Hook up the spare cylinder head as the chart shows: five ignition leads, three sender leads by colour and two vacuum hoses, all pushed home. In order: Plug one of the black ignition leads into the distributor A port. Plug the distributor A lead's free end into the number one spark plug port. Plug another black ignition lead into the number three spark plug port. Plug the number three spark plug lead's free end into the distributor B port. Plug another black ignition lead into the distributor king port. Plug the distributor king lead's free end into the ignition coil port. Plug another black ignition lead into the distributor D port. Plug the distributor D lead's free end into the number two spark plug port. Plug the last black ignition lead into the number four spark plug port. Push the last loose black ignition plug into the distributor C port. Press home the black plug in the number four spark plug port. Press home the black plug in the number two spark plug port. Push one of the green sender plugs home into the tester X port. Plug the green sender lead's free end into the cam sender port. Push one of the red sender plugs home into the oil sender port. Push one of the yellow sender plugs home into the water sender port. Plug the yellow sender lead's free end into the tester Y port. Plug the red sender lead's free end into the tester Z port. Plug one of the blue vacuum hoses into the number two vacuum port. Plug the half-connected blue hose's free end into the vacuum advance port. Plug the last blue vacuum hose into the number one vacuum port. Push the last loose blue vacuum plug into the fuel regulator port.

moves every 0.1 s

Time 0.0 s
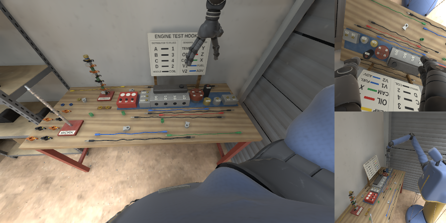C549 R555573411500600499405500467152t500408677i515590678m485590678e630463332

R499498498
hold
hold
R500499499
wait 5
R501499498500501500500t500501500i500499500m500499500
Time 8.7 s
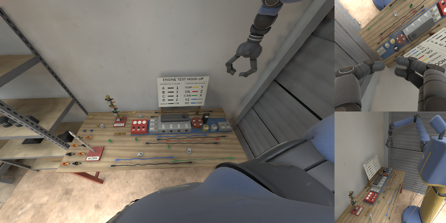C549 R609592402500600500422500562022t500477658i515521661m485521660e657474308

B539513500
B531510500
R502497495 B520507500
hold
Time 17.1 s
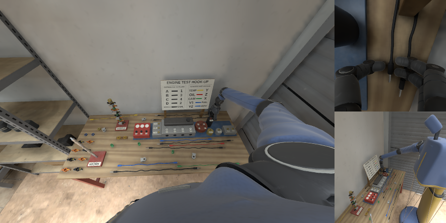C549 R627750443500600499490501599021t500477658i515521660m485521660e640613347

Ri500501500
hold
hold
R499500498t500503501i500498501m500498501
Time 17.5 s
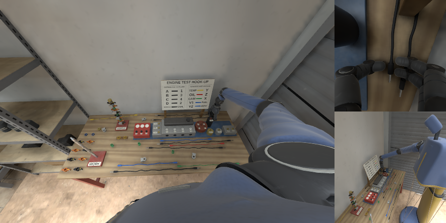C549 R627750443500600500490500599021t500477658i515521659m485521659e640613347

R499499498500501500500t500505501i500496501m500496501
R499498498500500500500
R499499498t500504500i500495500m500495500
Rt500503500i500495500m500495500
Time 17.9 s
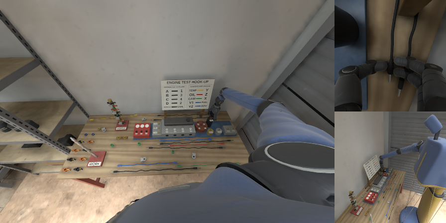C549 R627750443500600500490500600013t500482659i515517660m485518660e640612347

Rt500503500i500495500m500495500
Rt500503500i500495500m500495500
Rt500498500i500494500m500499500
Rt500500499i500499499m500499499
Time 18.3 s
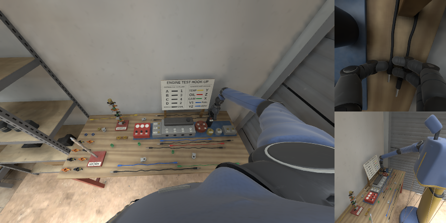C549 R627750443500600500490500599008t500484659i515514661m485515661e640612347

Rt500506496i500494497m500494497
Rt500513492i500491494m500489494
Rt500516490i500487492m500486492
Rm500487493
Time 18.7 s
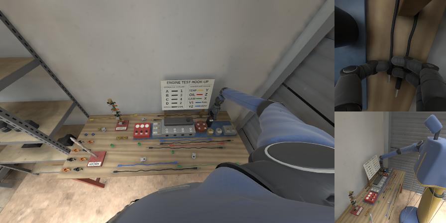C549 R627750443500600500490500599005t500486657i515512660m485514660e640612347

Rt500514492
hold
R500498497
hold
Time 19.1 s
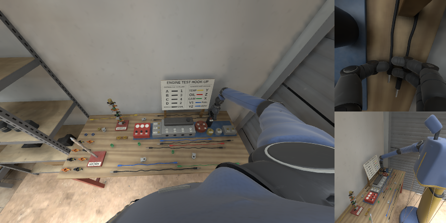C549 R627750443500600500490500599004t500486657i515512659m485514659e640612347

R500498498
R499494498
R499486498
R500471498501502501500
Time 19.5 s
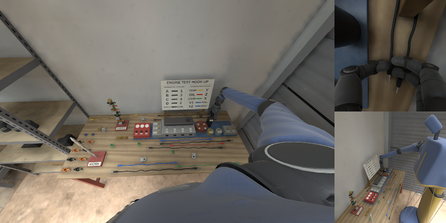C549 R627748442500600500490500599004t500486657i515512659m485514659e642611346

R502459498503504502500e521480492
R506460496507511506500
R508469494512517510500
R510478492514521512500e544480459
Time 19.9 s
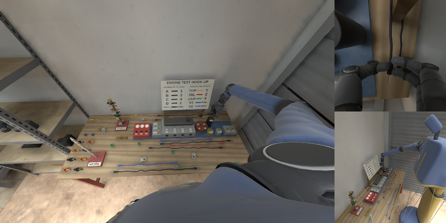C549 R629734442494599510505490599004t500486657i515512659m485514659e657602336

R509481493515521513500e541476459
R508482494515521513500
R508483493516521513500
R508483493516522513500
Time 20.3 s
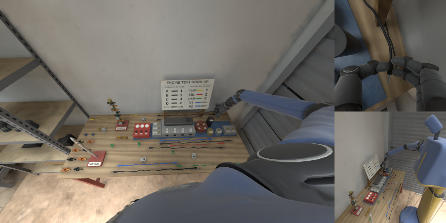C549 R632727440485593533537474589004t500486657i515512659m485514659e672591319

R508483493516521513500
R508483493517521513500
R507483493517522513500
R508483492517523513500
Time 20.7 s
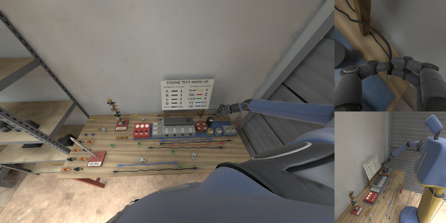C549 R635720439485581557567466566004t500486657i515512659m485514659e680581309

R508484493517523513500
R507484493517522513500
R507484493517522513500
R508484493517523512500
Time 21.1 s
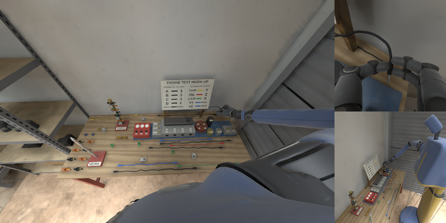C549 R639713437494564577589469533004t500486657i515512659m485514659e683577304

R507485492517523512500
R507483492518523512500
R507479492518523512500
R509467491516521512500
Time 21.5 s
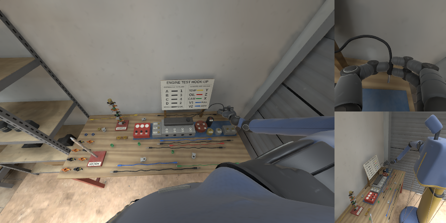C549 R642707435509547588598481500004t500486657i515512659m485514660e683584301

R510455488514517512500
R509458490510511508500
R504475493505504504500e503491497
R502487497e503498493
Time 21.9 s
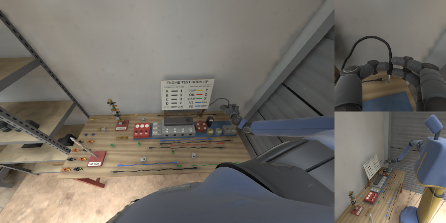C549 R646691431521536591598497479004t500486657i515512659m485514659e685578301

R501490498e503501491
R501490498501499500500e503500492
R501490497e503498492
R501490496e503498492
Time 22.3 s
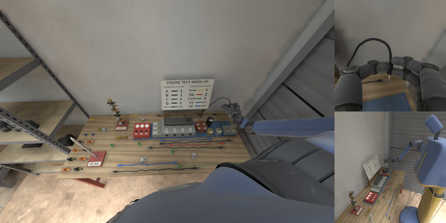C549 R646688430520535591598497480004t500486657i515512659m485514659e686576298

R500489497500499500500e503498492
R500489497e504498489
R500489497e503499491
R501490497500499501500e503500491
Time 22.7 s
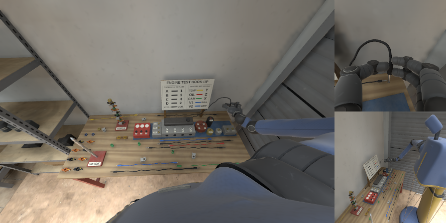C549 R647685429519536591598497481004t500486657i515512659m485514659e687574295

R501489498e504500487
R501490496e504500487
R500488497501499500500e503500490
R500489497500499500500e504500486
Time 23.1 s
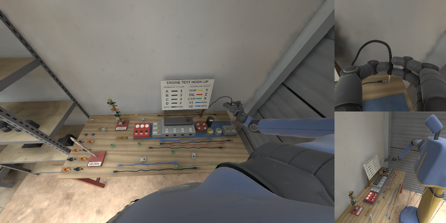C549 R647681429517536592598498482004t500486657i515512659m485514659e689572291

R501488496500498500500e505500482
R502487495500498500500e505501480
R501486496500498500500
R500486497499498500500
